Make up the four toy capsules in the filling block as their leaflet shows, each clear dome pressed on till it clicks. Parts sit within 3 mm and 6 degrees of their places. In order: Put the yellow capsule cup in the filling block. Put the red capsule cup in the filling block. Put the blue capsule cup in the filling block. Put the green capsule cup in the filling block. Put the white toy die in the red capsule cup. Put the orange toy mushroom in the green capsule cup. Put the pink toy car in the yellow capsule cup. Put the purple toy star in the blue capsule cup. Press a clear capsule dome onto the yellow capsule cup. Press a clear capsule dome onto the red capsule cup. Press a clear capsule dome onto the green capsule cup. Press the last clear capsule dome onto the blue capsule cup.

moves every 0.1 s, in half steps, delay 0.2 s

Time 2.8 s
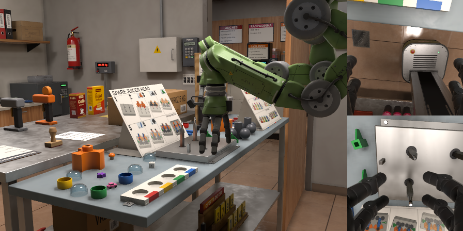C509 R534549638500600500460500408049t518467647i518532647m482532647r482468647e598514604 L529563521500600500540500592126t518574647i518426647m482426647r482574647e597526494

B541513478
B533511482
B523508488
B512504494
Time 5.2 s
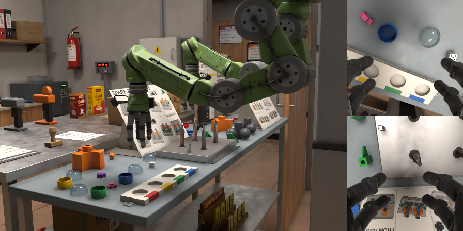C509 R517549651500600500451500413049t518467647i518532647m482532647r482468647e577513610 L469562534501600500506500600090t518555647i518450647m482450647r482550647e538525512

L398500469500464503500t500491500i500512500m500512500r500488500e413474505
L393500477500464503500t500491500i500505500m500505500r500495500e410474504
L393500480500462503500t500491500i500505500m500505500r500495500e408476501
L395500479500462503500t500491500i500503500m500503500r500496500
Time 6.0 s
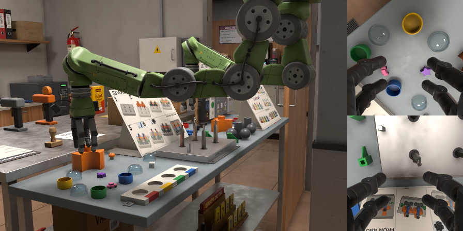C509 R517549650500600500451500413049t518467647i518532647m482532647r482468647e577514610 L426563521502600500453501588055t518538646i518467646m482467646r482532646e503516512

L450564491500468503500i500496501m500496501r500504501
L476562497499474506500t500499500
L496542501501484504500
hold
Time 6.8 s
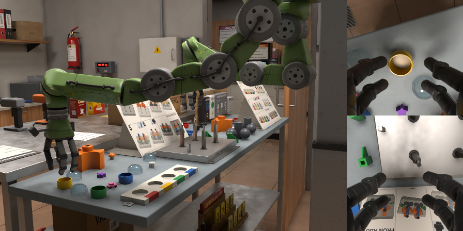C509 R517549650500600500451500413049t518467647i518532647m482532647r482468647e577513610 L411578518500600500430500571049t518533647i518468647m482468647r482532647e488516511

L504494499500464503500
L506492498500450503500
L506494498500440500500
L506494498500434500500
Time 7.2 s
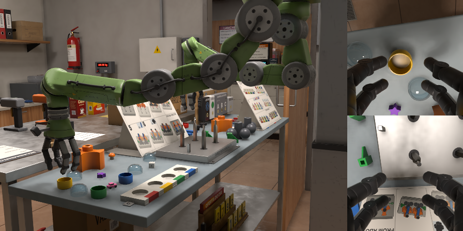C509 R517549650500600500451500413049t518467647i518532647m482532647r482468647e577513610 L412578518499600500418500557049t518533647i518468647m482468647r482532647e489517511

L509496499500432500500
L509498499500432500500
L509498499500434500500
L508498497500434500500
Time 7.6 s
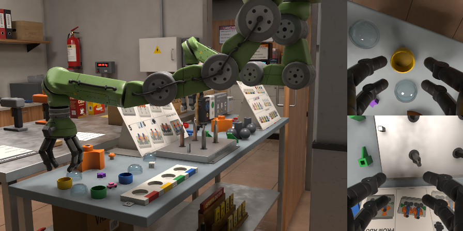C509 R517549650500600500451500413049t518467647i518532647m482532647r482468647e577513610 L413577518500600500401500512049t518533647i518468647m482468647r482532647e490519511

L508498497500438500500
L504498499500460500500
hold
L503498500
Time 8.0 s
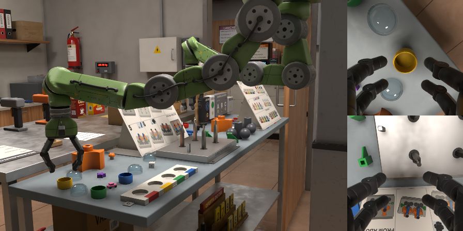C509 R517549650500600500451500413049t518467647i518532647m482532647r482468647e577513610 L413577517500600500406499467049t518533647i518468647m482468647r482532647e491521511

hold
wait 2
L504496499
L506496501
L506496501
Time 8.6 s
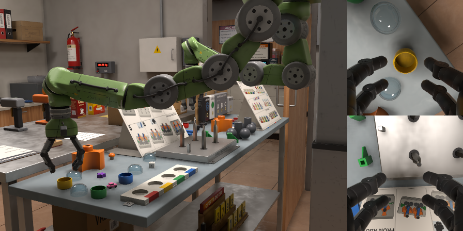C509 R517549650500600500451500413049t518467647i518532647m482532647r482468647e577513610 L413577517500600500406500465049t518533647i518468647m482468647r482532647e491521511

hold
hold
hold
L502516499
L502534499
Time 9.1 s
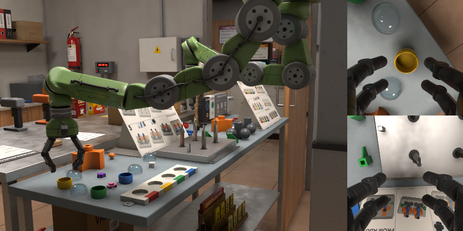C509 R517549650500600500451500413049t518467647i518532647m482532647r482468647e577513610 L414577518500600500406500465049t518533647i518468647m482468647r482532647e491521511

L502540499
L500532500t500497500i500503500m500503500r500497500
L503524500t500492500i500509500m500509500r500491500
L503518500t500488500i500512500m500512500r500488500
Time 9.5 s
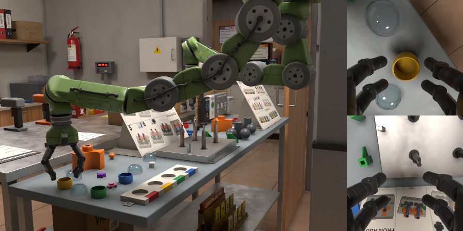C509 R517549650500600500451500413049t518467647i518532647m482532647r482468647e577513610 L414584517500600500406500465049t518533647i518468647m482468647r482532647e491522511

L503510500t500488500i500512500m500512500r500488500
Lt500497499i500505499m500505499r500495499
L504498499t500495498i500509497m500509497r500491497
Lt500491496i500515494m500515494r500486494
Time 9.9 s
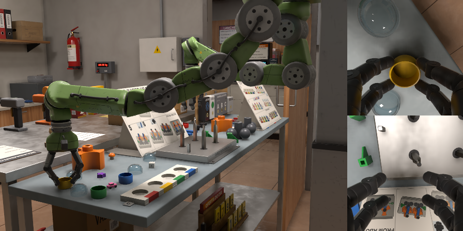C509 R517549650500600500451500413049t518467647i518532647m482532647r482468647e577513610 L413587517500600500406500465028t518522647i518478647m482478647r482522647e491523511

Li500514495m500514495
hold
L503494500
L503478500r500487496
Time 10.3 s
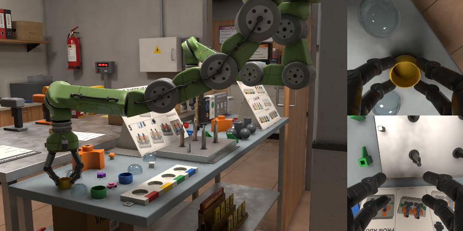C509 R517549650500600500451500413049t518467647i518532647m482532647r482468647e577513610 L414587517500600500406500465026t519521646i518479646m482480646r482521646e491524511

L504458499
L506432498
L511412495
L527408486
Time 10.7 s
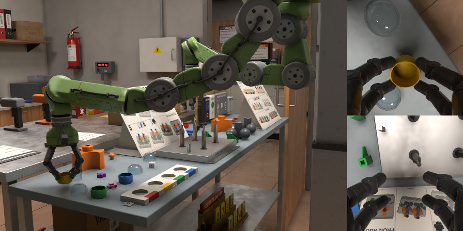C509 R517549650500600500451500413049t518467647i518532647m482532647r482468647e577513610 L414582517500600500406500465026t519521646i518479646m482480646r482521646e491523511

L545414473
L567438460
L580462451
L587484446
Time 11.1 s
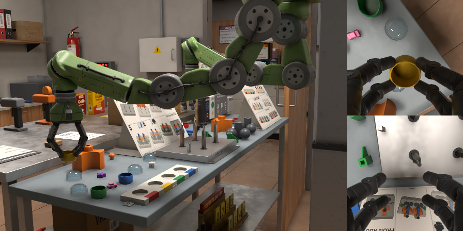C509 R517549650500600500451500413049t518467647i518532647m482532647r482468647e577513610 L420563513499600500406499465026t519521646i518479646m482480646r482521646e495520509

L587494446
L577500453
L561500462
L538500478
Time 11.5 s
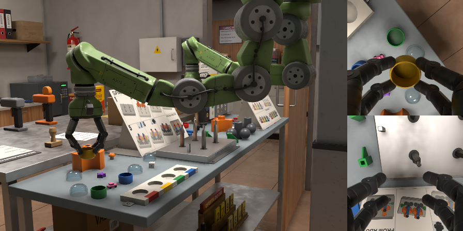C509 R517549650500600500451500413049t518467647i518532647m482532647r482468647e577513610 L438560502498600500406498465026t519521646i518479646m482480646r482521646e509524505

hold
hold
hold
hold
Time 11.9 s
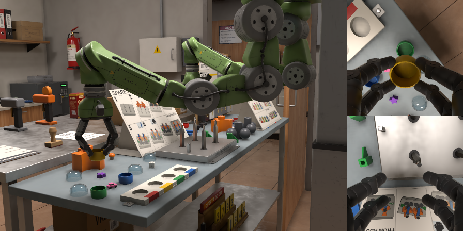C509 R517549650500600500451500413049t518467647i518532647m482532647r482468647e577513610 L444560498499600500406499465026t519521646i518479646m482480646r482521646e517524503

hold
B501498500
B502490500
B503479500
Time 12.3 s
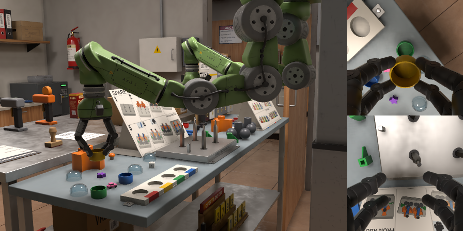C509 R517549650500600500451500413049t518467647i518532647m482532647r482468647e577513610 L444560498500600500406500465026t519521646i518479646m482480646r482521646e516524503

B504467500
B506457500
B508449501
B509443501
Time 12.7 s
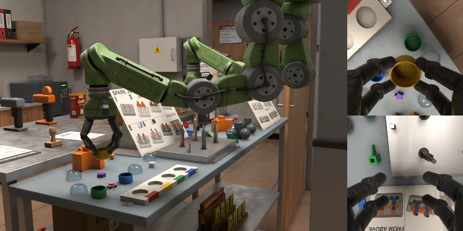C509 R520549659500600500451501413049t518467647i518532647m482532647r482468647e580514618 L447561507500600500406500465026t519521646i518479646m482480646r482521646e519524511

B509438501
B509436500
B509437500
B509440501
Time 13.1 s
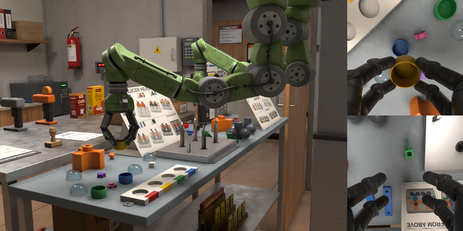C509 R529549684500600500451500413049t518467647i518532647m482532647r482468647e588514640 L456560531500600500406500465026t519521646i518479646m482480646r482521646e528524533

B509443501
B508449500
B506456500
B505466500
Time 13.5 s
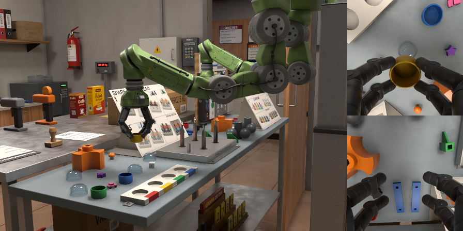C509 R538549708500600500452500413049t518467647i518532647m482532647r482468647e597513665 L466560555500600499407499464026t519521646i518479646m482480646r482521646e537524557

B503477500
B502489500
hold
hold
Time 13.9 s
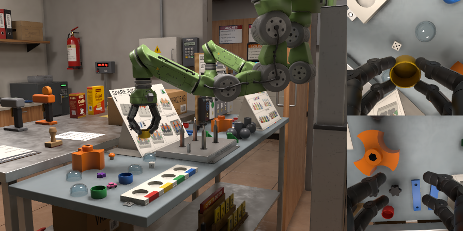C509 R543549721500600499452499413049t518467647i518532647m482532647r482468647e603513679 L471560568500600499407499464026t519521646i518479646m482480646r482521646e543524572

hold
hold
hold
hold
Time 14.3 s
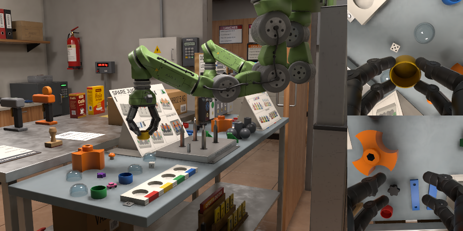C509 R542549719500600500452500412049t518467647i518532647m482532647r482468647e603513680 L470561566500600500407500464026t519521646i518479646m482480646r482521646e543524572

hold
hold
hold
hold
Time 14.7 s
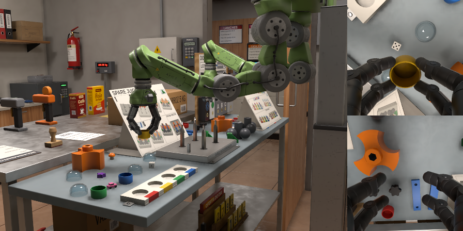C509 R543549720500600500452500413049t518467647i518532647m482532647r482468647e603514680 L470560568500600499407500464026t519521646i518479646m482480646r482521646e543524573

hold
Re496502501 Le496504501
Re496504501 Le496504501
hold
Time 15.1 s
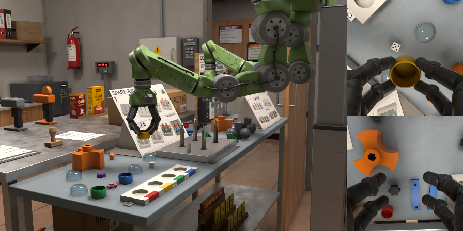C509 R542549720500600500452500413049t518467647i518532647m482532647r482468647e603513680 L470561567500600500407500464026t519521646i518479646m482480646r482521646e543524572

hold
hold
R503484500 L503472500
R503482500 L503448500
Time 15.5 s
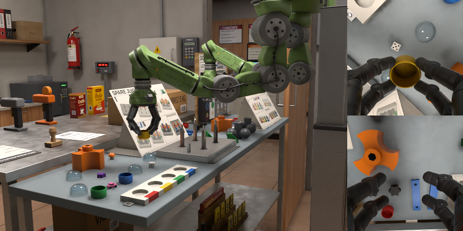C509 R542549720500600500452500413049t518467647i518532647m482532647r482468647e603514680 L470560567500600500407500464026t519521646i518479646m482480646r482521646e543524572

L503456500
Re498502501 Le500476500
hold
hold
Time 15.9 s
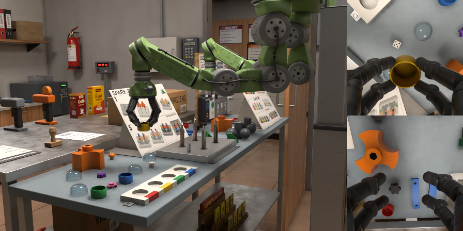C509 R543547720500600500452500413049t518467647i518532647m482532647r482468647e603512680 L470553567500600500407500464026t519521646i518479646m482480646r482521646e542519572

hold
Re497500500 Le497502500
R503508500e497508500 L503506500e497510500
R503524500e498522501 L503522500e497522500
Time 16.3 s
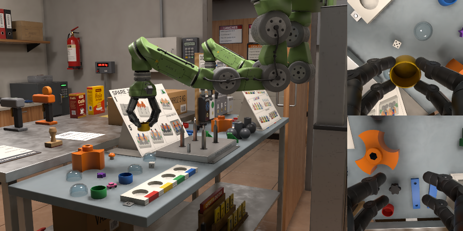C509 R542547720500600500452500413049t518467647i518532647m482532647r482468647e603512680 L470554567500600500407500464026t519521646i518479646m482480646r482521646e543517572

R503540500e500538500 L503540500e500536500
R502542499e498542501 L503542500e499542498
R502540499e498542501 L502540499e497542500
R503538500e498542501 L502538499i501513496m501512496r501487496e497540500
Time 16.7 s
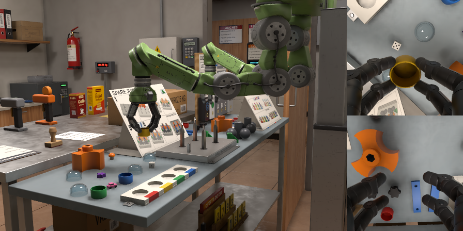C509 R543553720500600500452500413049t518467647i518532647m482532647r482468647e603517680 L470560567500600500407500464026t519521646i518479646m482480646r482521646e543522573

R503540500e498542501 L503540500i501513496m501512496r501487496e497542500
R503542500e498542501 L503540500i501513496m501512496r501487496e497542500
R502536499e498538501 L503536500i501513496m501512496r501487496e497538500
R502524499e497530502 L503524500i501513496m501512496r501487496e494530499
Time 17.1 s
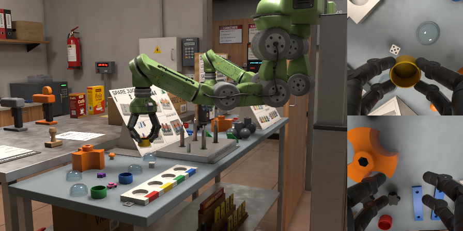C509 R542562720500600500452500413049t518467647i518532647m482532647r482468647e603526680 L470569567500600500407500464026t519521646i518479646m482480646r482521646e543531572

R503510500e498514501 Li501513496m501512496r501487496e497514500
Re498504501 Li501513496m501512496r501487496e497502500
Li501513496m501512496r501486496
Li501513496m501512496r501486496
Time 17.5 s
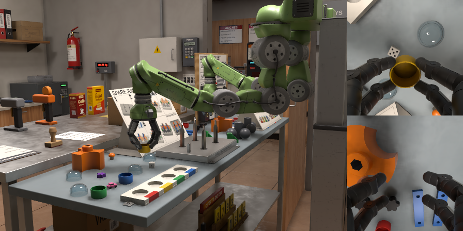C509 R542567720500600500452500412049t518467647i518532647m482532647r482468647e602532680 L470573567500600500407500464026t519521646i518480646m482480646r482521646e543537573

Li501513495m501512496r501486495
R496500505 L503494493i501513496m501512496r501487495
R480500524 L506476474502500499500i501513496m501512496r501487495
R462502543 L512462450i501513496m501512496r501487495
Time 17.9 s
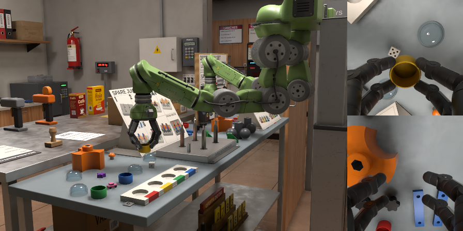C509 R542567720500600500452500413049t518467647i518532647m482532647r482468647e603532680 L470573567500600500407500464026t519521646i518480646m482480646r482521646e543537573

R447504561e443488547 L517466423i501513496m501512496r501487496
R441506570e441472551 L520478403i501513496m501512496r501487496e503486481
R438504572 L523488394i501513496m501512496r501487496
R437504573e438470555 L525496392i501513496m501512496r501487496
